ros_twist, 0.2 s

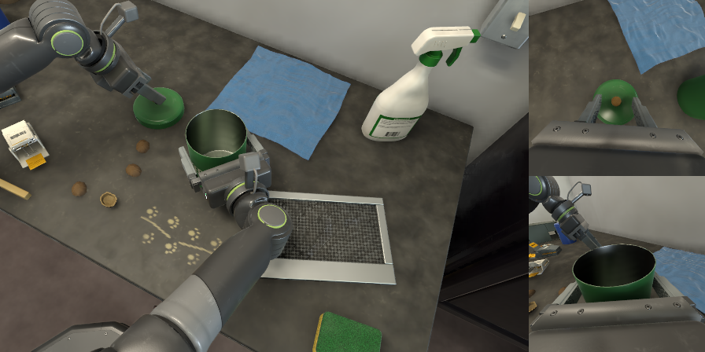R 608 151 84, 17 96 -21, 99 -17 0, 110. L 576 350 70, 50 0 -87, 0 -100 0, 55. Camera 440 -171 597, 34 37 -86, 81 -58 7

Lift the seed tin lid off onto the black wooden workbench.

right_twist: {linear: {x: 0.000, y: 0.000, z: 0.000}, angular: {x: 0.00, y: 0.00, z: 0.00}}
right_gripper: {position: 0.110}
left_twist: {linear: {x: -0.036, y: 0.001, z: 0.188}, angular: {x: 0.00, y: 0.00, z: 0.00}}
left_gripper: {position: 0.055}
